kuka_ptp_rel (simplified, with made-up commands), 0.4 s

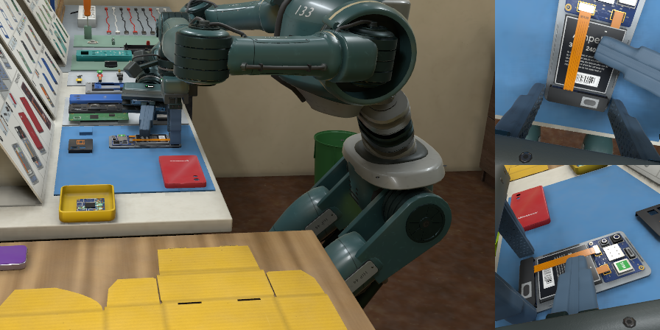R joints 75 51 -95 116 -67 19 -44, 416 -7 22, 15 89 -42, 99 -16 2, 0. L joints 93 19 -93 110 -87 87 -90, 359 11 22, -1 0 -100, -2 -100 0, 70. Torso joints 254. Base. Camera 507 1454 487, -19 -92 -34, -98 19 5

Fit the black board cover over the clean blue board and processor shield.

R: PTP_REL {A1 0.05, A2 0.01, A3 -0.03, A4 0.04, A5 -0.05, A6 -0.02, A7 0.07}
L: PTP_REL {A1 0.59, A2 0.10, A3 0.59, A4 0.06, A5 0.78, A6 0.54, A7 -0.03}
